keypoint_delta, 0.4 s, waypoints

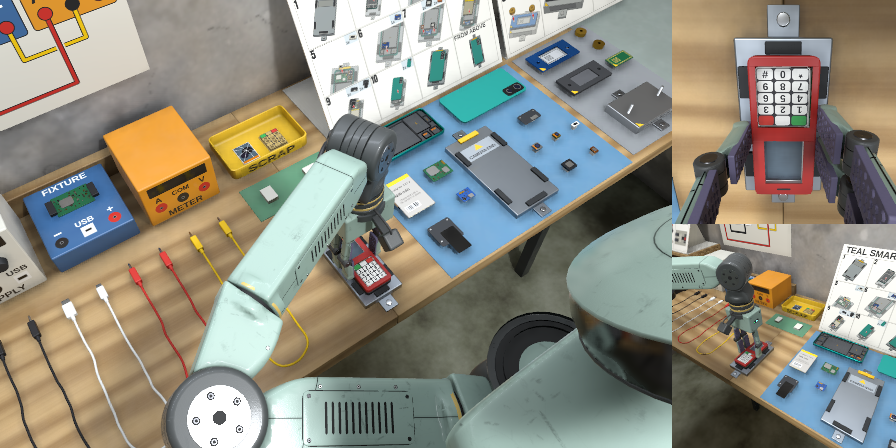R 23 805 515, 0 100 0, -83 0 -56, 47. Base. Camera 1648, -1 81 58, 100 2 0

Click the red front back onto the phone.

R500503500493500496508500506 B500500500
